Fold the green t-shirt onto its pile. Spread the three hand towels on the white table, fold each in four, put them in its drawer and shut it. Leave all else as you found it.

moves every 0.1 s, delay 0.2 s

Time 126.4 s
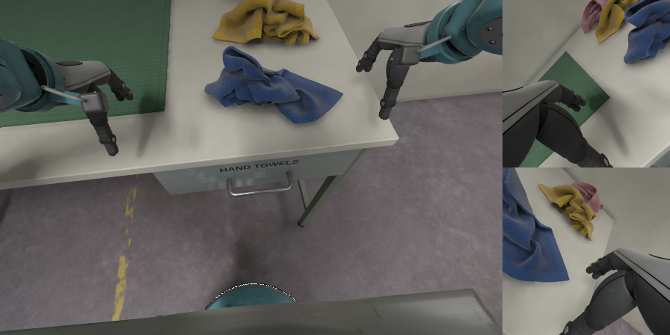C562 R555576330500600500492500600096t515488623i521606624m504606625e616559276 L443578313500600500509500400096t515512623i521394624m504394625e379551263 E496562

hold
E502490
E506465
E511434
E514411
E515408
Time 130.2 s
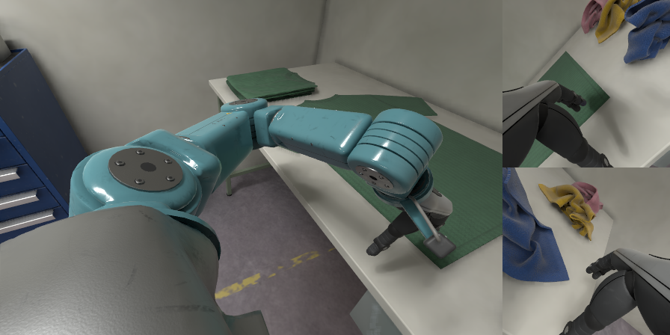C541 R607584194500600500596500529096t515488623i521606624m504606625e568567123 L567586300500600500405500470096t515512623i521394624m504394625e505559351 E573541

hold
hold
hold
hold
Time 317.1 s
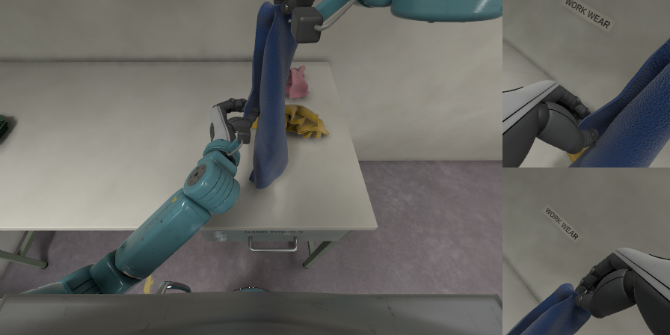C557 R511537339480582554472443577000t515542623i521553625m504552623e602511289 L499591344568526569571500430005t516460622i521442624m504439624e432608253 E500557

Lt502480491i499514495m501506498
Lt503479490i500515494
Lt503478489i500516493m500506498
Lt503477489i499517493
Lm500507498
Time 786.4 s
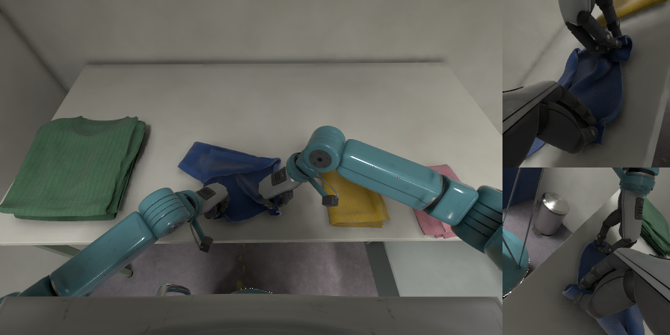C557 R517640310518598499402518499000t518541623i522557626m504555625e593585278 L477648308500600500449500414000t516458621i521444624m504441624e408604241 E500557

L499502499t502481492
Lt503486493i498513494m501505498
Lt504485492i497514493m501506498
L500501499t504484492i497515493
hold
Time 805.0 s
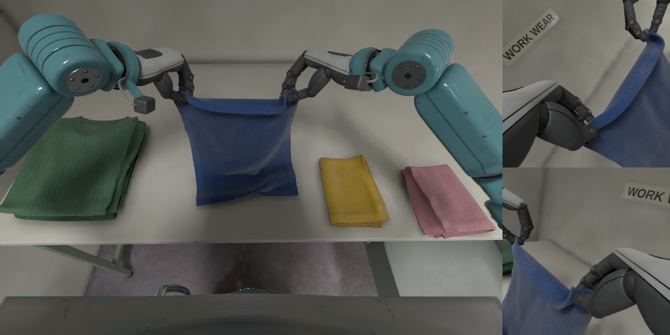C557 R520582346448586503465476590000t516543622i522557626m504556625e602579277 L464582345510597521458524412000t516457622i521441626m503443625e393572278 E500557

R501524527501503500500 L500524527
R500522525501503500500 L500523526501497500500
R500521524502503500500 L500521524502497499500
R500519522502503501500 L500519522502497499500
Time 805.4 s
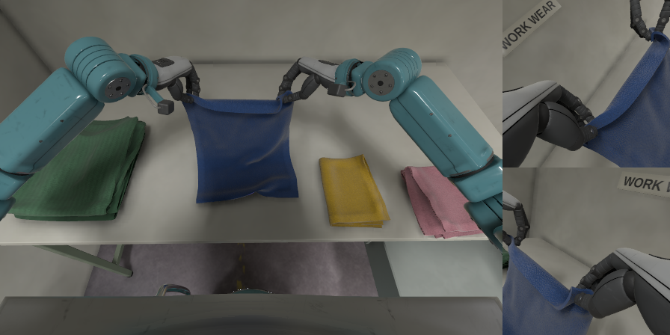C557 R520594358448585506469474591000t516543622i522557626m504556625e597582279 L464594358510597524463526411000t516457622i521441626m503443625e397576278 E500557

R500517520502503501500 L500518520502497499500
R501516519502503500500 L500516519502497499500
R500516518502502500500 L500516518502497500500
R500515517502502500500 L500515517502498500500
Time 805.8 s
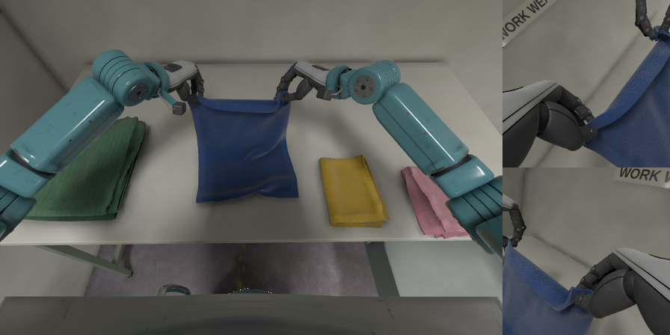C557 R520602368447584510472471592000t516543622i522557626m504556625e592583281 L464602367510596526467528410000t516457622i521441626m503443625e402579280 E500557

R500513515502503501500 L499513516503498499500
R501510512502503501500 L500510513503498499500
R501508509502502500500 L500508509502498499500
R501504505502501500500 L500504504
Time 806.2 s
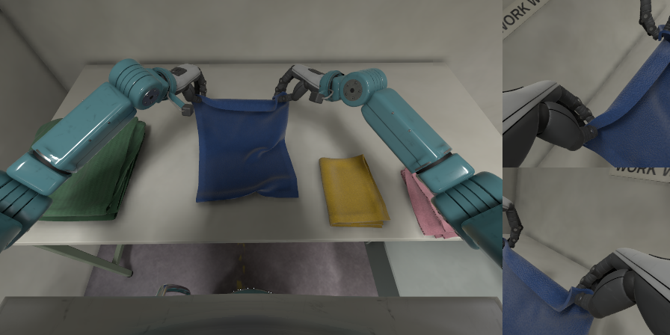C557 R520608374447584514475469592000t516543622i522557626m504556625e587584283 L464608374510595529470531410000t516457622i521441626m503443625e407581281 E500557

R500501502
hold
R500500500 L500500500
hold
hold
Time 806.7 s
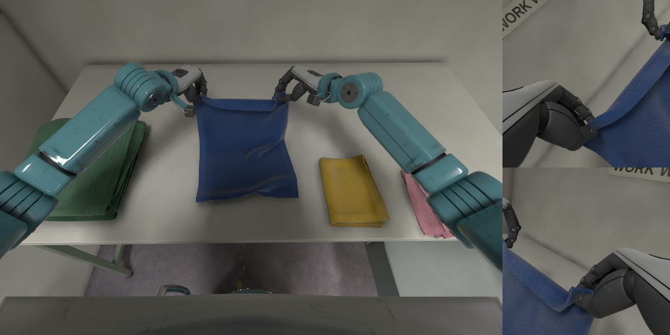C557 R520609376447583516476467591000t516543622i522557626m504556625e585584283 L464610376510595531471532410000t516457622i521441626m503443625e408582282 E500557

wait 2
R500501506501501500500 L500501506501499500500
R500502512502502500500 L500502512502498500500
R500503517502503501500 L499503517503498500500
R501504519503502501500 L500504519503499499500
R501504521503502500500 L500504521502499499500
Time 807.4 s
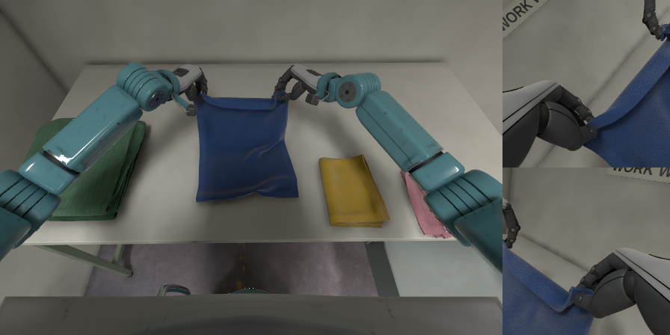C557 R520610379447583518478466591000t516543622i522557626m504556625e584584284 L464610379510594532472533410000t516457622i521441626m503443625e410582283 E500557

R500504522502502500500 L500504522502499499500
R500505521502502500500 L499505521503498500500
R500504519503502500500 L500504519503498500500
R500503516503503501500 L500503515503498499500
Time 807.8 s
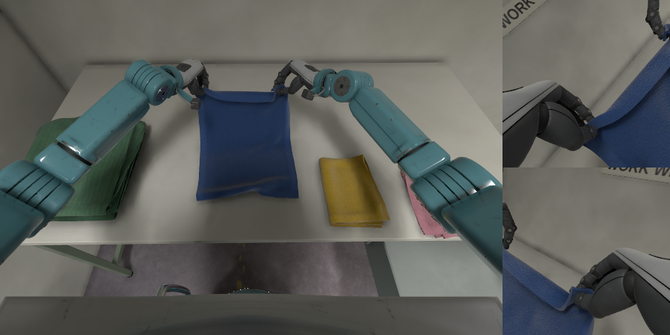C557 R520612388447582522481463591000t516543622i522557626m504556625e578581289 L464612387511593535474537411000t516457622i521441626m503443625e415581286 E500557

R501502512 L500502512
R500501507501502500500
L500500502501500500500
hold
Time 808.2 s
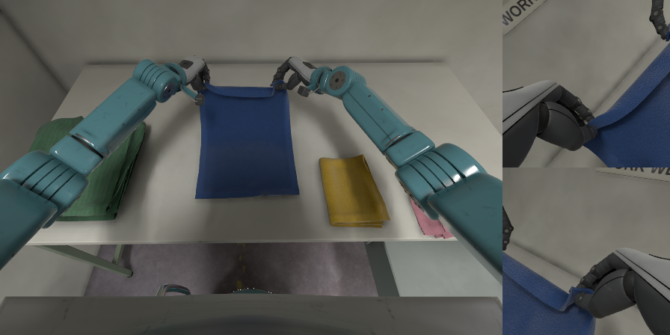C557 R520613395447580526484460590000t516543622i522557626m504556625e572578293 L464613394510592538477540411000t516457622i521441626m503443625e420579289 E500557

hold
hold
hold
R501500500
hold
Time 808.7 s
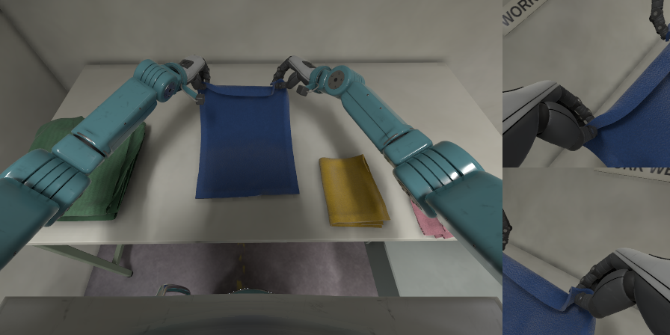C557 R520613395447580527484459590000t516543622i522557626m504556625e571578293 L464613395510591539477541412000t516457622i521441626m503443625e421579290 E500557

R501500499
hold
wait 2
R500499495499500499500 L499499494499499500500
R500498490498500498500e514503495 L500498486497497501500
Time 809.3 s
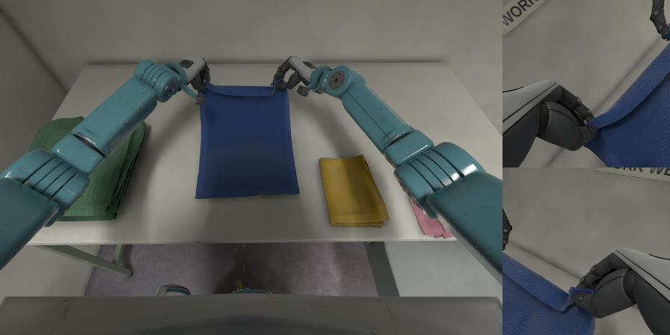C557 R520613395447580527484459590000t516543622i522557626m504556625e571578293 L464613395510591539477541412000t516457622i521441626m503443625e420579290 E500557

R500497485497501498500e518505493 L500497480497497501500e488507491
R500497482497501498500 L500497477497498501500
R500498480497500498500 L500498475497498501500
R500499479497500498500 L500498474497498501500
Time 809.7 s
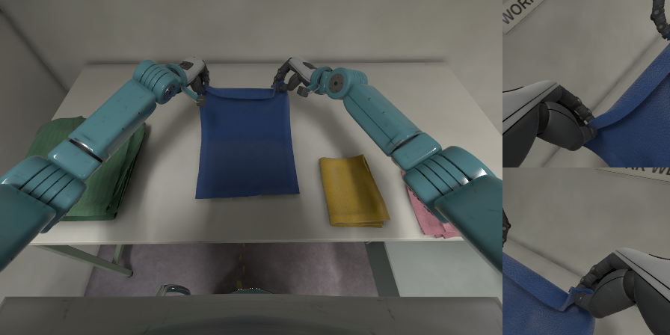C557 R520612391449582526484462591000t516543622i522557626m504556625e576579291 L464612390509593537479538410000t516457622i521441626m503443625e418581287 E500557

R500500476497500499500 L500501473496499500500
R500502472497500500500 L500503472496499500500
R501504470497500499500 L500504471496500501500
R500505470496500499500 L501504470497500501500
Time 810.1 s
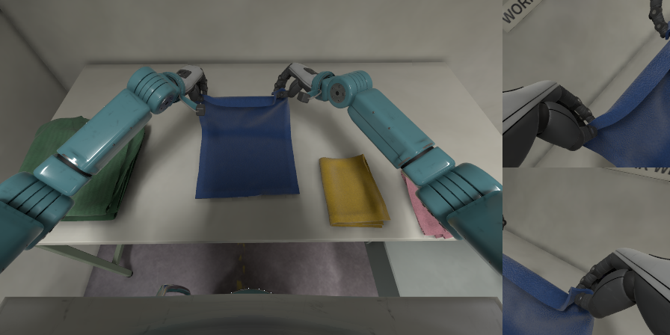C557 R520612382451585522483466593000t516543622i522557626m504556625e582584285 L464612378507594533481534408000t516457622i521442626m503443625e413585282 E500557

R500507471496500500500 L500507471497500501500
R500510472497500500500 L500510472496500501500
R501514473497500499500 L500514473496500501500
R501516474497499499500 L501516474496500500500e491505486
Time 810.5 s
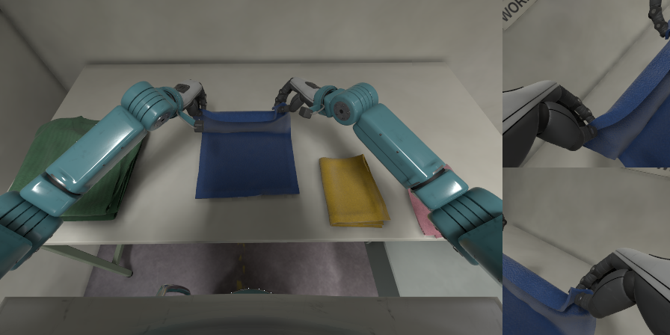C557 R520614371452586519483470594000t516543622i522557626m504556625e587589277 L464614367506595529481530407000t516457622i521442626m503443625e408588275 E500557

R501517475496499499500 L500517476497500500500
R500517477496500500500 L500517477497500501500
R500518478497500500500 L501518477497500501500
R501518479498500499500 L501518479497500501500
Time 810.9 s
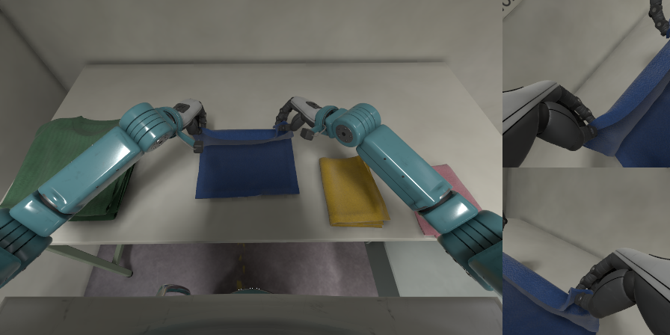C557 R520620358453587514483475595000t516543622i522557626m504556625e591593270 L464620355505597524481525405000t516457622i521442625m503443625e405591269 E500557

R501517480498500499500 L501518480497500501500
R501516481497500500500 L501516481
R501515485497500500500 L501514484498500500500
R501512488 L501511488497500500500
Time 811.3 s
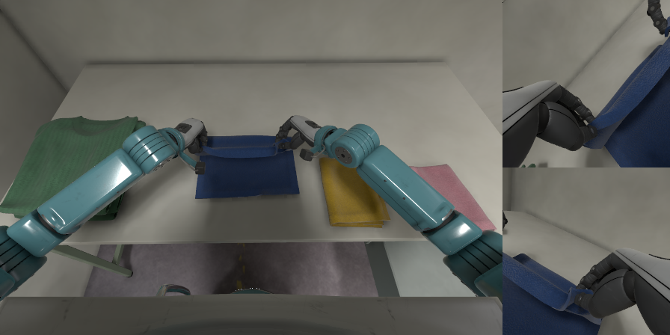C557 R521627350454588512483478596000t516543622i522557626m504555625e592596263 L464627346504598520480521404000t516457622i521442625m503443625e403594263 E500557

R500507494498500499500 L500507494
R500502498
hold
hold
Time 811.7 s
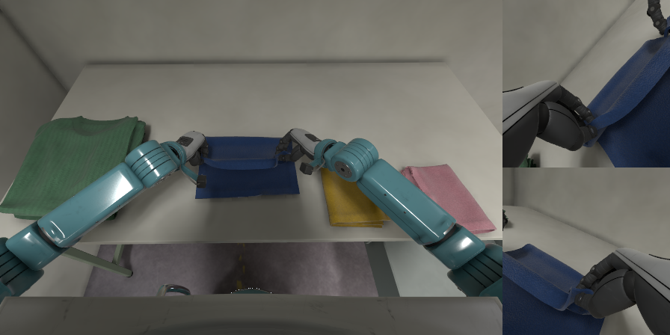C557 R521633343454588508483482597000t516543622i522557626m504555625e593598259 L465633340504598517480517404000t516457622i521442625m503443625e403595260 E500557

R501502497 L500502497
R501505494499500500500 L500505494499500501500
R501507491 L501507492498500501500
R500508490499500500500 L501508491
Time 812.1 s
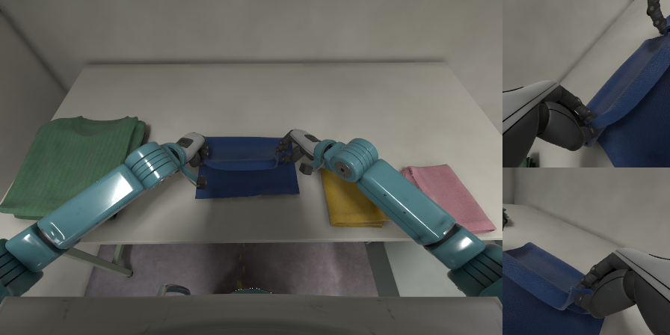C557 R521634342454589508483483597000t516543622i522557626m504555625e593598259 L465634339504599517480517404000t516457622i521442625m503443625e403595259 E500557

R500509490498500500500 L500509490499500500500
R501509489498500499500 L500509490498500500500
R501509489498500498500 L500508491
R500509490499500498500 L500508490498500500500
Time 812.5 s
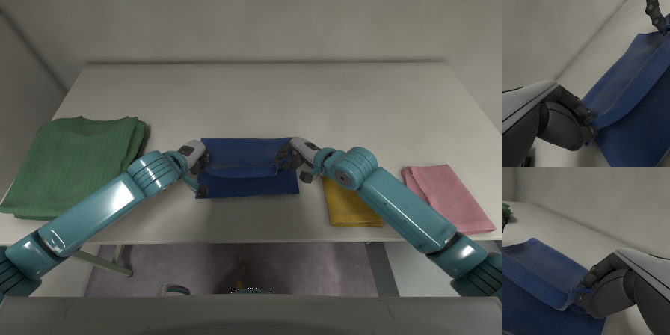C557 R521637338454589506483485597000t516543622i522557626m504555625e594599256 L465637335503599515480515403000t516457622i521442625m503443625e403596257 E500557

R500508490499500497500 L500508490498500501500
R500508489499500496500 L500508491
R500506491499501496500 L501507492498500500500
R500506493499501497500 L500506493
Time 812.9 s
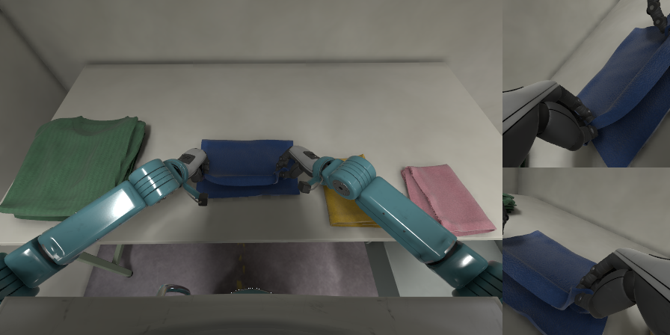C557 R521641334457590504482487598000t516543622i522557626m504555625e594600253 L465641331502599512480512403000t516457622i521442625m503443625e403597254 E500557

R500503496499500498500
L500501499
hold
hold
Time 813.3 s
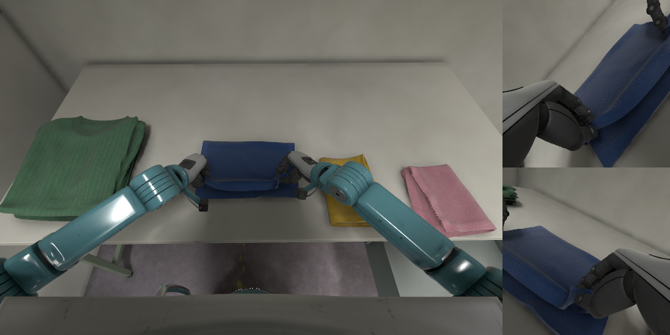C557 R521643331461592504482489598000t516543622i522557626m504555625e593601251 L465643329503599510480511403000t516457622i521442625m503443625e402598253 E500557

R501500500501495498500 L500500500500499501500
R501499499501490496500
R501499499501488496500 L501501500500498500500
R501499498501487496500 L501501499
R502499497501487496500 L500500499499498500500
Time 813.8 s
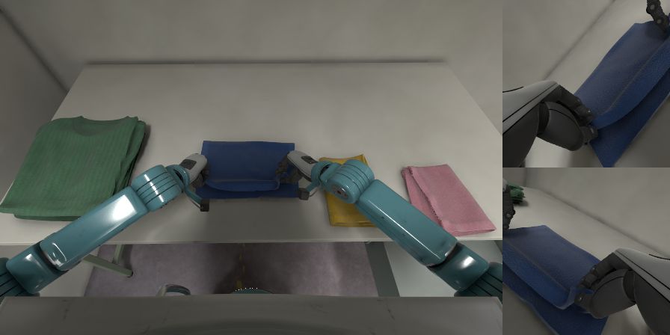C557 R521643331463593502477488597000t516543622i522557626m504555625e595599253 L465643329502599511480511403000t516457622i521442625m503443625e403598253 E500557

R502499498501487496500 L501500499
R502499498501487496500 L501500500500498500500
R502499498501487495500 L500501499
R501499497501487495500 L500501499500498500500
